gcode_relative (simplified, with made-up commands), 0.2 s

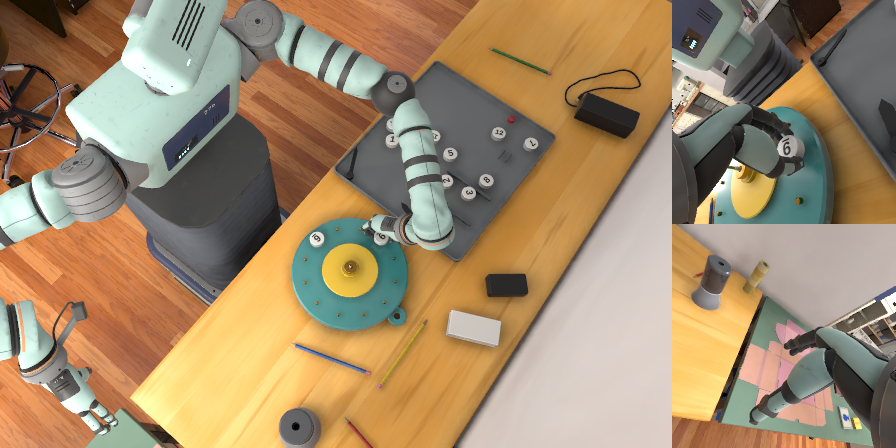R 361 -482 262, 1 0 -100, 94 -34 0, 81, tips 13 -10 103, 18 89 104, 3 90 105. L 529 117 57, 0 0 -100, 97 24 0, 27, tips 13 -20 104, 20 -59 105, 5 -60 105. Base. Camera 718 -310 1198, -23 31 -92, 79 61 1

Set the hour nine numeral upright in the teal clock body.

T2 G91 G1 X0.1 Y1.5 Z-3.6 A0.0 B0.0 C0.0 S10.6
T2 M100 (thumb) 2.9 -19.1 -12.0
T2 M100 (index) -1.7 10.5 -4.8
T2 M100 (middle) 0.1 10.7 -4.5
